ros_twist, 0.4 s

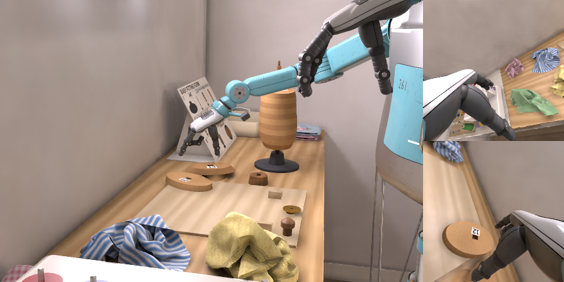R 520 -514 885, 8 -13 -99, 98 21 6, 72, tips 15 -12 123, 15 106 123, 6 43 74. L 409 319 1203, 0 0 -100, -100 0 0, 96, tips 15 12 123, 21 -106 124, 4 -106 125. Base. Camera 685 982 1289, -13 -96 -24, -99 13 2

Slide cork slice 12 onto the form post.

right_twist: {linear: {x: 0.044, y: 0.002, z: -0.032}, angular: {x: -0.37, y: -0.09, z: 0.59}}
right_gripper: {position: 0.072}
right_thumb: {thumb_x: 0.000, thumb_y: 0.000, thumb_z: 0.000}
right_index: {index_x: 0.000, index_y: 0.000, index_z: 0.000}
right_middle: {middle_x: 0.000, middle_y: 0.000, middle_z: 0.000}
left_twist: {linear: {x: 0.000, y: 0.000, z: 0.000}, angular: {x: 0.00, y: 0.00, z: 0.00}}
left_gripper: {position: 0.096}
left_thumb: {thumb_x: 0.000, thumb_y: 0.000, thumb_z: 0.000}
left_index: {index_x: 0.000, index_y: 0.000, index_z: 0.000}
left_middle: {middle_x: 0.000, middle_y: 0.000, middle_z: 0.000}
cmd_vel: {linear: {x: 0.000, y: 0.000}, angular: {z: 0.000}}
